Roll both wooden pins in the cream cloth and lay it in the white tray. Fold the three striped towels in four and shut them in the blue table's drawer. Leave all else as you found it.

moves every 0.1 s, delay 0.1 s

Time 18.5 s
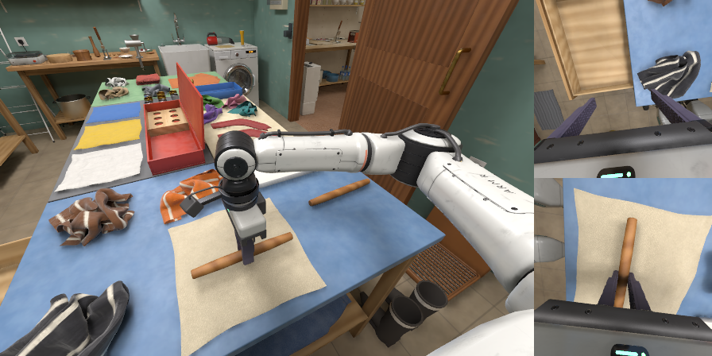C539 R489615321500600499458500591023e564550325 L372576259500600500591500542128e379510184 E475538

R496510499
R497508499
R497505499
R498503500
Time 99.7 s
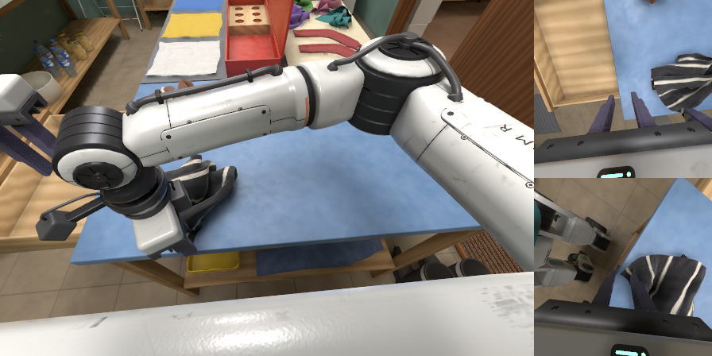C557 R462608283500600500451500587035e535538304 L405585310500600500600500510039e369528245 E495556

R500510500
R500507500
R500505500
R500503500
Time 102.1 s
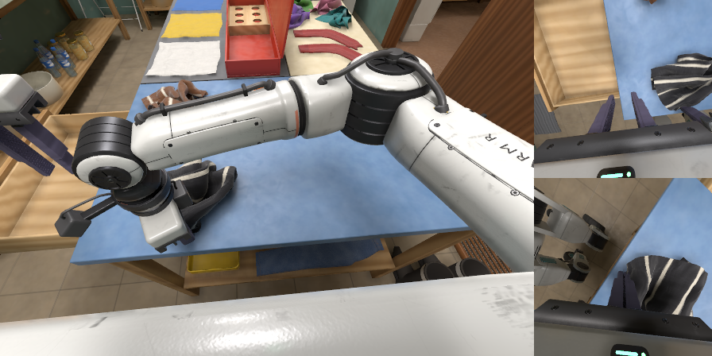C557 R460613287500600500449500586002e534541304 L405585310500600500600500510039e369528245 E495556

R502490501500503500500
R502483501500503500500
R502479501500504500500
R503479501499505499500
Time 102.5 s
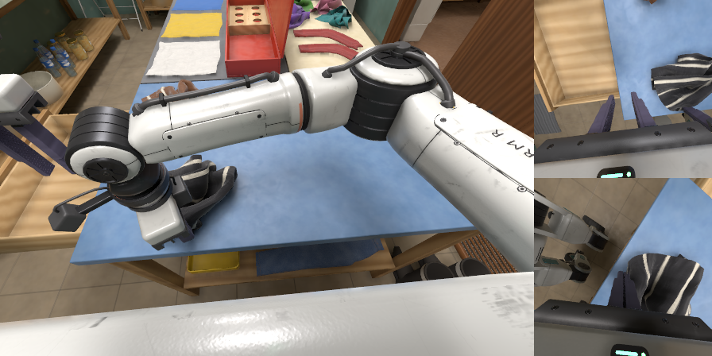C557 R461609287499600500451499587002e534539304 L405585310500600500600500510039e369528245 E495556

R504479501499505499500
R506479504500505500500e506486502 Le500500500
R509479507500506500500
R512478511500507500500
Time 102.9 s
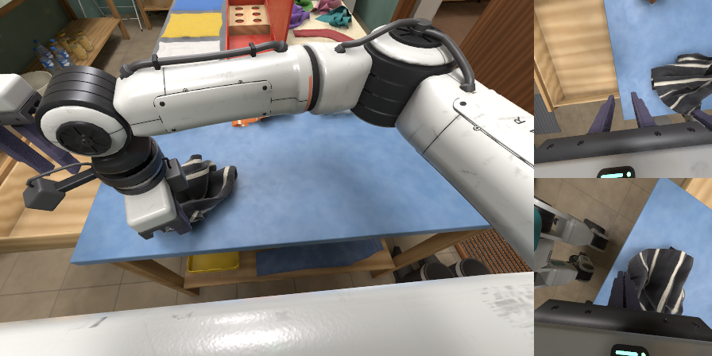C557 R463598289500600500459500591002e537532305 L405585310500600500600500510039e369527245 E495556

R515477516500509500500
R517476519500509500500
R518476522500509499500
R519478523500509499500
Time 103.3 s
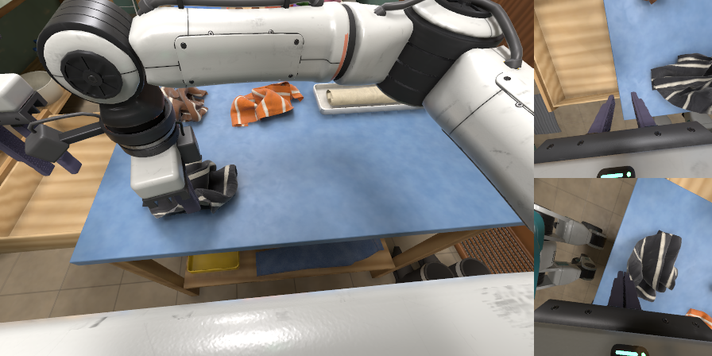C557 R469589295499600500470500595002e543529307 L405585310500600500600500510039e369527245 E495556

R519479523500509500500
R518481521500509500500
R516483519500508500500
R513486516500506499500
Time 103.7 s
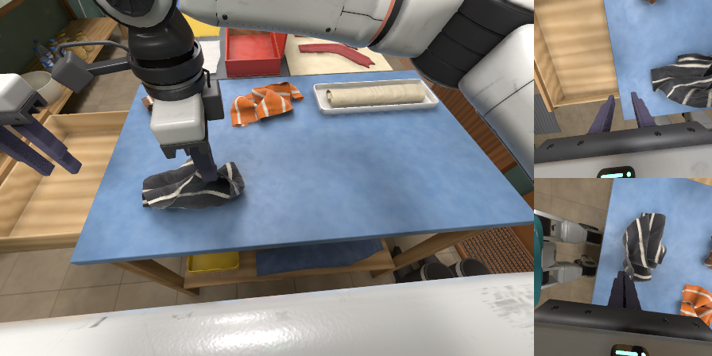C557 R477580305499600500483500599002e552524308 L405585310500600500600500510039e369527245 E495556

R509489512500504499500
R505495506
R501499502500501500500
R500500500
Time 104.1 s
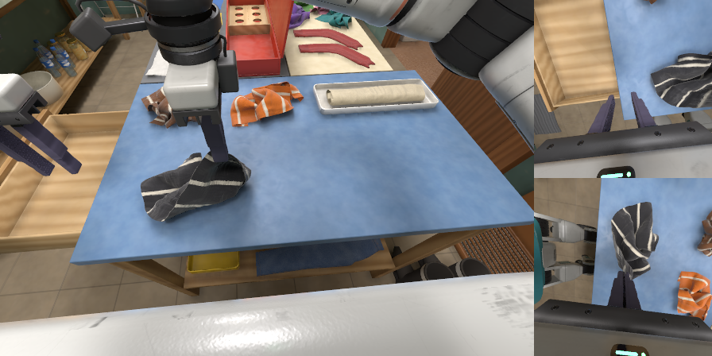C557 R482575310500600500489500599002e555522308 L405585310500600500600500510039e369527245 E495556

hold
hold
hold
hold
R503496506
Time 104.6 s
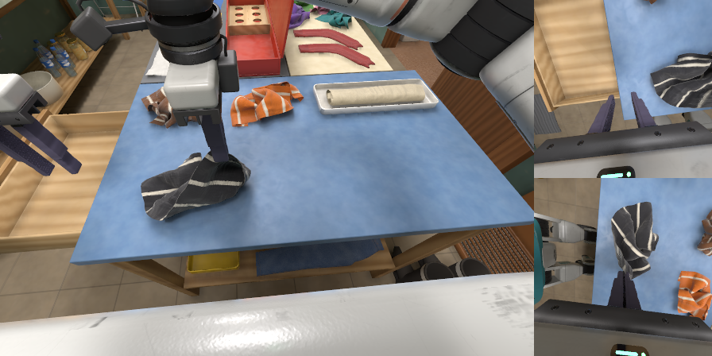C557 R482575310500600500490500599002e555522308 L405585310500600500600500510039e369527245 E495556

R506490512
R509486517e506491499
R511484521e509483497
R513482523e509479496
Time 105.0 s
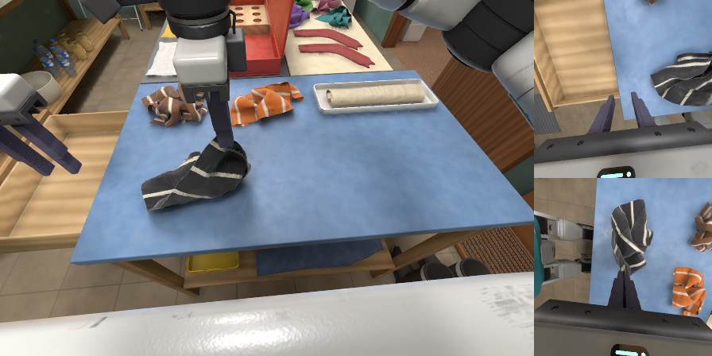C557 R485570316500600500490500599002e557520308 L405585310500600500600500509039e369527245 E495556

R513480525e508483496
R513479526501501500500
R513480525e503487496
R512482523e502483495
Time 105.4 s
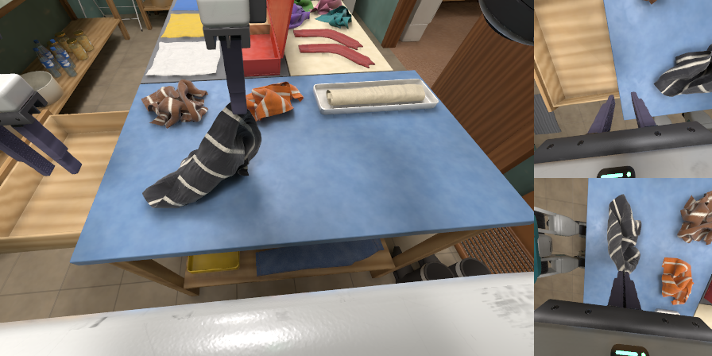C557 R490561327500600500490500600002e560513306 L405585310500600500600500509039e369527245 E495556

R511483521e500487496
R509486517e498493498
R506490512e498496498
R503495506e499497499
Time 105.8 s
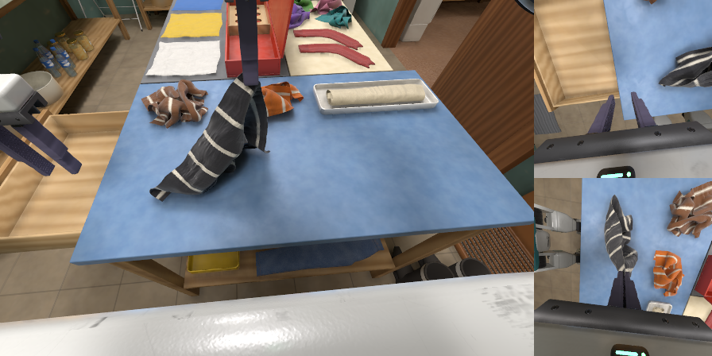C557 R495555336500600500490500600002e560508305 L405585310500600500600500510039e369527245 E495556

R501499502
hold
hold
hold
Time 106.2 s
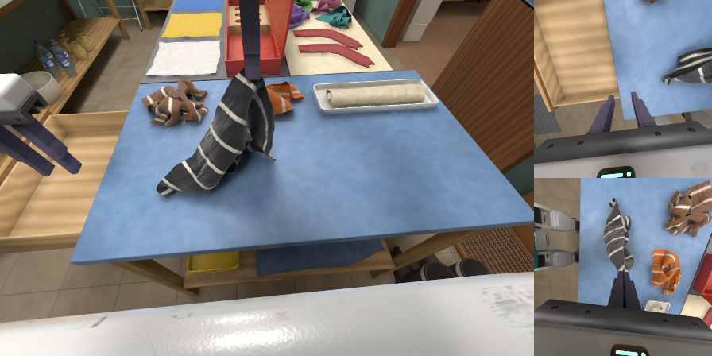C557 R495554337500600500490500600002e560507304 L405585310500600500600500510039e369527245 E495556

hold
hold
hold
hold
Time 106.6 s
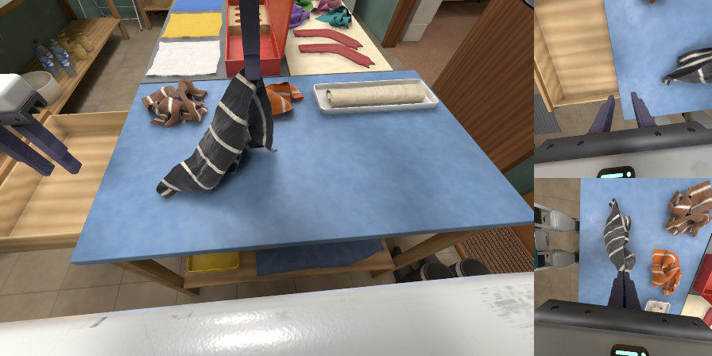C557 R495554337500600500490500600002e560507305 L405585310500600500600500510039e369527245 E495556

hold
hold
hold
hold
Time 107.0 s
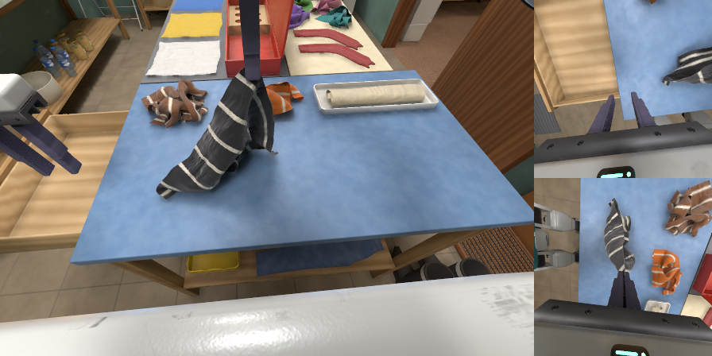C557 R495554337500600500490500600002e560507305 L405585310500600500600500510039e369527245 E495556

hold
hold
hold
hold
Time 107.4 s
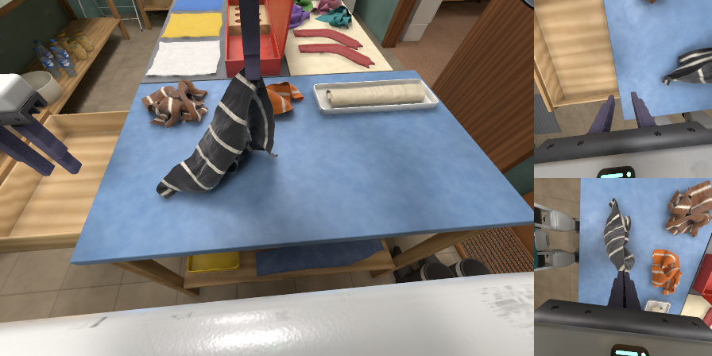C557 R495554337500600500490500600002e560507305 L405585310500600500600500510039e369527245 E495556

hold
hold
L504502499500496500500
L509504498500493500500
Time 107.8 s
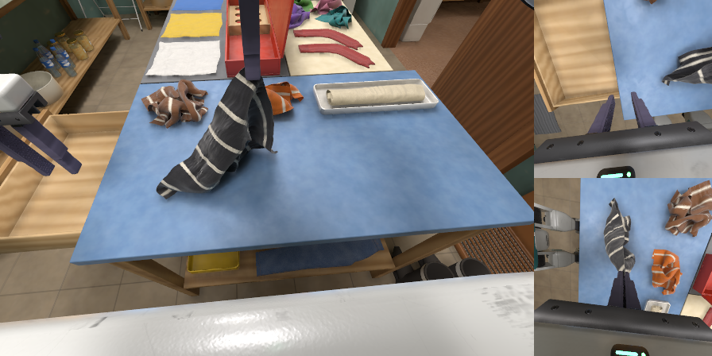C557 R495554337500600500490500600002e560507305 L405585310500600500599500512039e369528245 E495556

L513505497500490500500
L515506496500488500497
L518507496500486500500
L520507496500485500500
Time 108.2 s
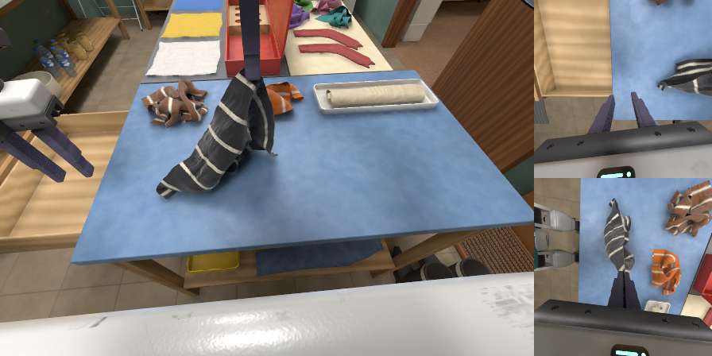C557 R495554337500600500490500600002e560507305 L411588308500600500596500527039e369528246 E495556

L521508495500484499500
L521509495500483499500
L522509495500483500500
L523509495500482500500
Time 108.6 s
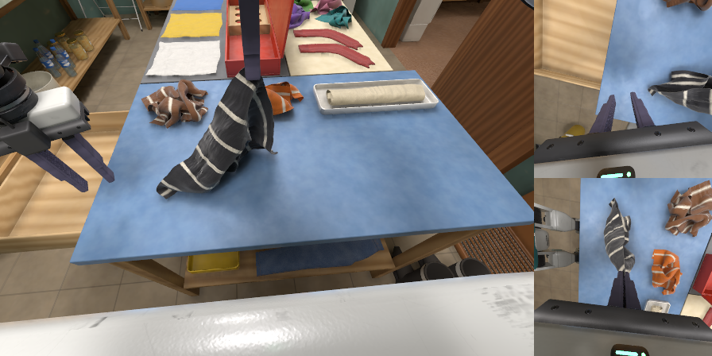C557 R495554337500600500490500600002e560507305 L420591307500600500587500550036e370528250 E495556

L522510495500482499500e505497510
L521510495500483499497e505498510
L520510496500483500500
R500500500 L519511497500484500495
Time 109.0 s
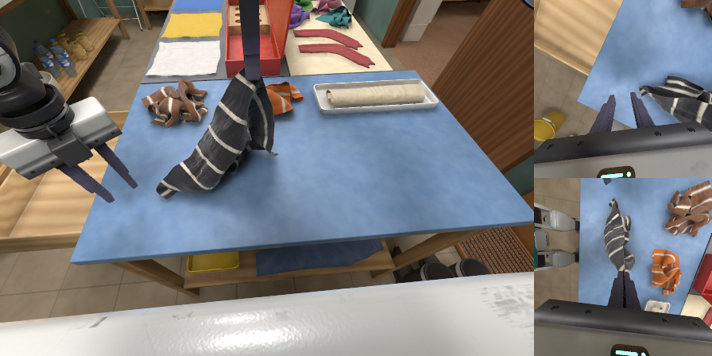C557 R495554337500600500490500600002e560507305 L431596304500600500568500574033e373528257 E495556

L517510497500486500500
L515510497500487499500
L512511498500489499500
L509511500500491500500
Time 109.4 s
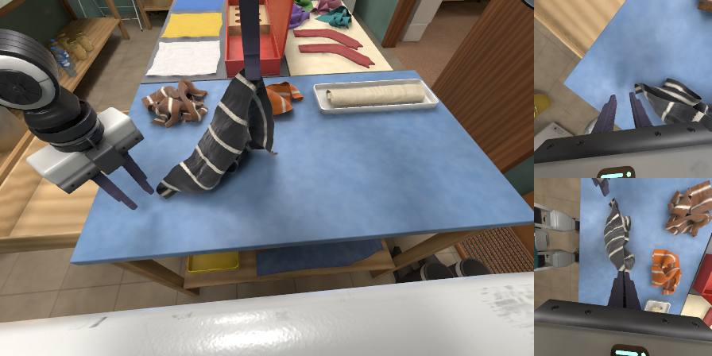C557 R495554337500600500490500600002e560507305 L437601303500600500553500585031e375529260 E495556

L506511502500493500500
L504512504500494500500
L503512506500495500500
L503511507500497500500
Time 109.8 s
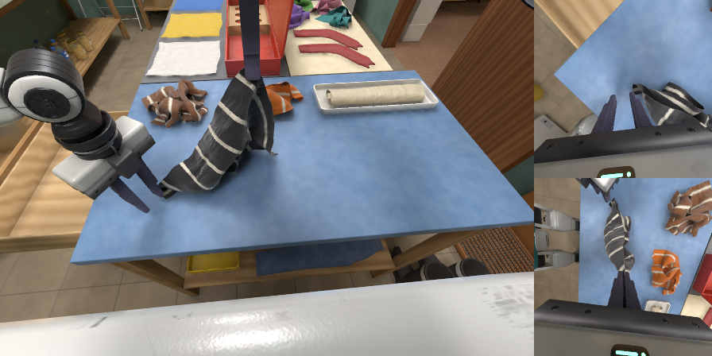C557 R495554337500600500490500600002e560507305 L440606305500600500543501590031e378532264 E495556

L503509509
L504506510501499500500
L504506508
L504506507
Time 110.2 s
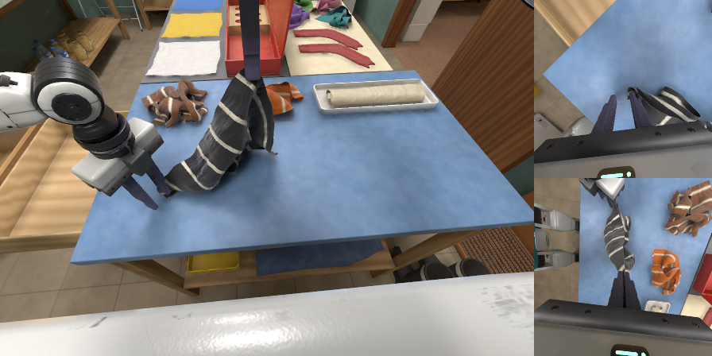C557 R495554337500600500490500600002e560507305 L442610309500600500541500591031e380533267 E495556

L502507505
L501508503e501500501
L501507502
L501505502
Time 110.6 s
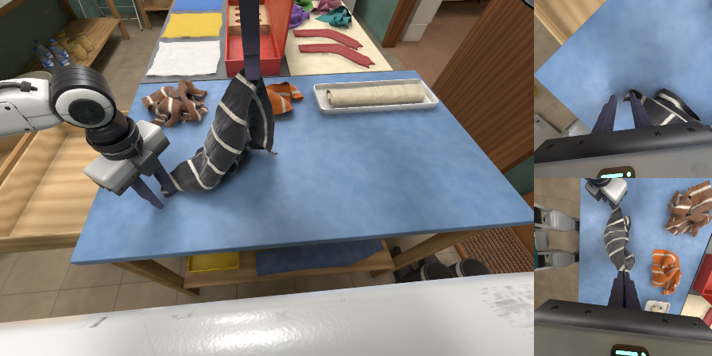C557 R495554337500600500490500600002e560507305 L442613310500600500541500591031e381534269 E495556

L500504500
hold
hold
hold
L500502500499500500500
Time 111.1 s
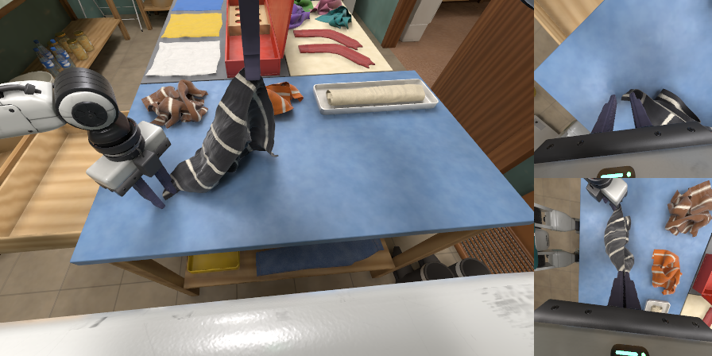C557 R495554337500600500490500600002e560507305 L442613311500600501541499591031e381534269 E495556

hold
hold
hold
L500503500499500500494
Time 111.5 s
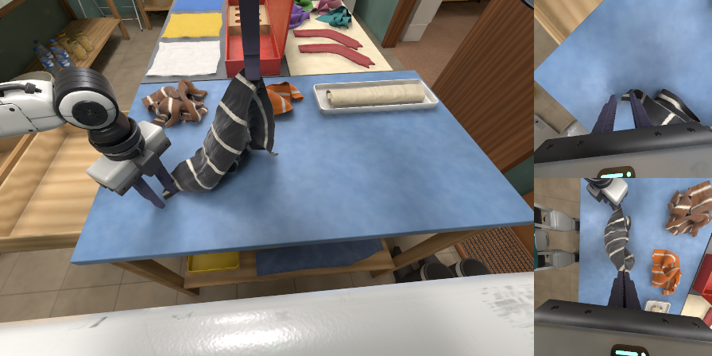C557 R495554337500600500490500600002e560507305 L443613311500600501541499591031e381534269 E495556

L500503501499500500489
L501503502
L501503503500500500484
L501503503
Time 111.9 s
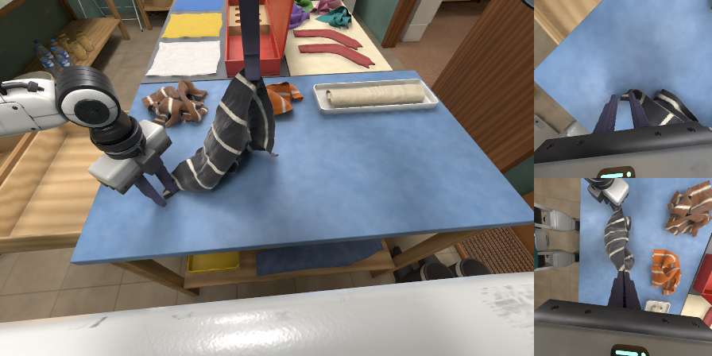C557 R495554337500600500490500600002e560507305 L443613312500600501541499591014e382534270 E495556

L501502502499500500496
L501502503
L501503503499500500496
L501503503
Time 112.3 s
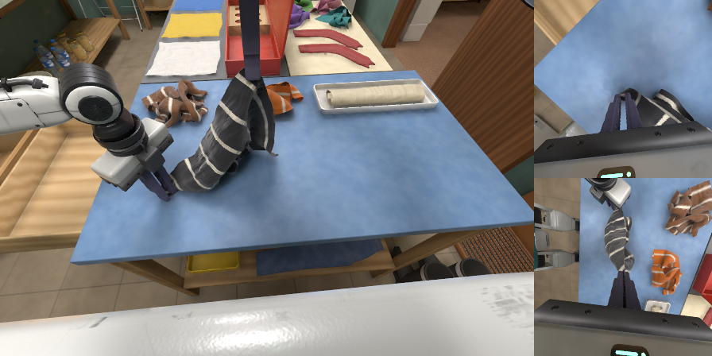C557 R495554337500600500490500600002e560507305 L443613313500600501541500591007e382534270 E495556

L502503502
hold
hold
L500503500
hold
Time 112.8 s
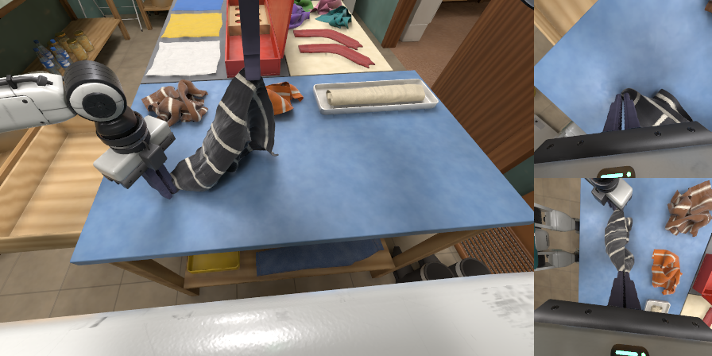C557 R495554337500600500490500600002e560507305 L444613314500600500541500591006e383534271 E495556

hold
hold
L500503499500500500495
hold
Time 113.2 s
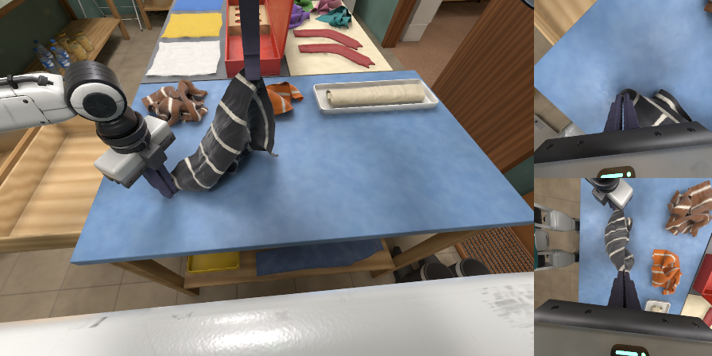C557 R495554337500600500490500600002e560507305 L444613314500600500541500591004e383534271 E495556

hold
hold
hold
hold
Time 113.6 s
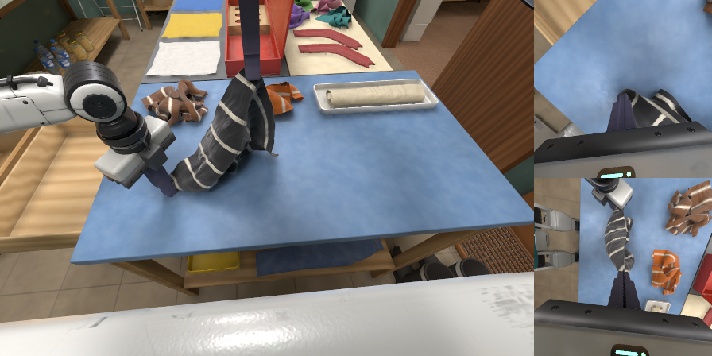C557 R495554337500600500490500600002e560507305 L444613314500600501541499591000e383534271 E495556

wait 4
L500499498
L500495498499500500510
L500495500
L500497500500500500517
L501499499
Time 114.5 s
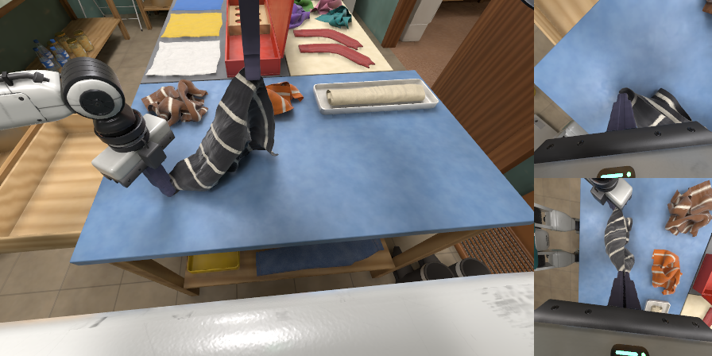C557 R495554337500600500490500600002e560507305 L444612314500600500541500591000e383534271 E495556

L501499499500500500516
L501499499
hold
hold
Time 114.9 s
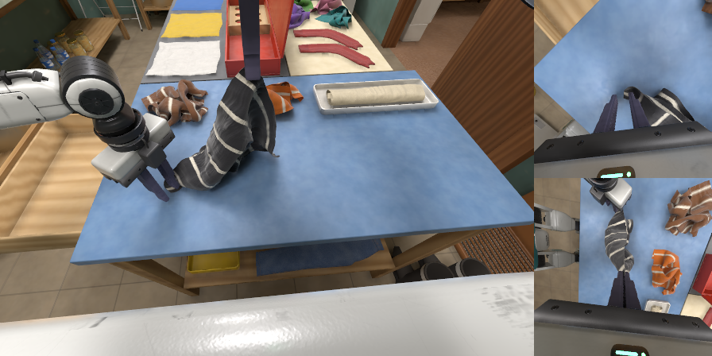C557 R495554337500600500490500600002e560507305 L445611313500600500541500591026e383534271 E495556

hold
hold
hold
L499497497500502500503
R500499500 L497493494500504500507
